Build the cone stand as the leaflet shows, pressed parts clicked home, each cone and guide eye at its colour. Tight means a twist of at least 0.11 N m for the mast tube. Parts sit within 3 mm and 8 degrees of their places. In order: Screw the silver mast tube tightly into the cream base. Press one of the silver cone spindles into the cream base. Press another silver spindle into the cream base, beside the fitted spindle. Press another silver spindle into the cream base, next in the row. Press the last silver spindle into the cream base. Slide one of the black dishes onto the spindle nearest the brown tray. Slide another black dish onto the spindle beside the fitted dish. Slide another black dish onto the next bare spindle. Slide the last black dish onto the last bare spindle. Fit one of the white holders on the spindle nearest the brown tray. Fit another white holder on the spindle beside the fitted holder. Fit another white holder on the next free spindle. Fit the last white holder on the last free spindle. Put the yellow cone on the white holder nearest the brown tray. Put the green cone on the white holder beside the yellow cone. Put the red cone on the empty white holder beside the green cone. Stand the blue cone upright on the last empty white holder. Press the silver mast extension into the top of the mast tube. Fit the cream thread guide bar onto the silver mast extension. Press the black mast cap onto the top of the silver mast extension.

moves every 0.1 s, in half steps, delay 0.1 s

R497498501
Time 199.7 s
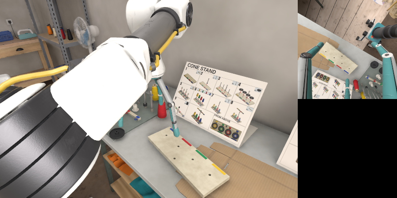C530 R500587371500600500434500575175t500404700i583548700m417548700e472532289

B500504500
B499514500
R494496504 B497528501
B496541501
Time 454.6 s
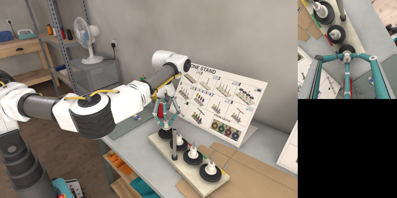C530 R514637427501600499411501546018t500483699i514507699m487507699e462570355

R498528499
hold
R497504501
hold
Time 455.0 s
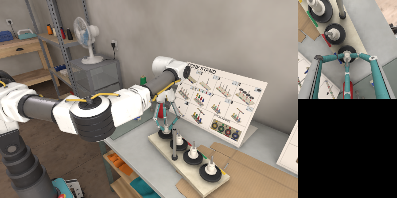C530 R514640427501600499411501546018t500483699i514507699m487507699e462571355

hold
Rt500507498i492494497m508494497
Rt500501500i500500501m500500501
Rt500499500i501501500m499501500
Rt500499500i501501500m499501500
Rt500498499i501501499m498501499
Rt500497500i502501500m498501500
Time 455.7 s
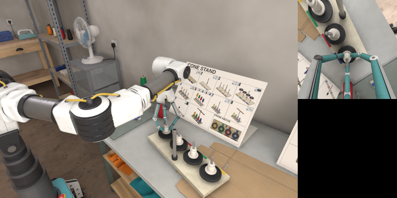C530 R514641427501600499411501547023t500481699i515509699m485508699e462571355

Rt500491500i508504500m492505500
Rt500486501i513507501m487507501
Rt500490500
Rt500495500i506504500m494504500
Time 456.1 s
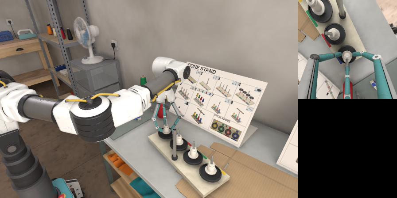C530 R514641427501600499411501546046t500469699i525514700m475514700e462571355

hold
hold
R496488500
R496472500
R497446501
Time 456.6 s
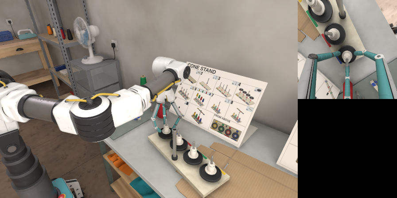C530 R514641427501600499411501546053t500467699i529516699m472517699e462571355

R497420501
R497402505
R495398511
R493412532
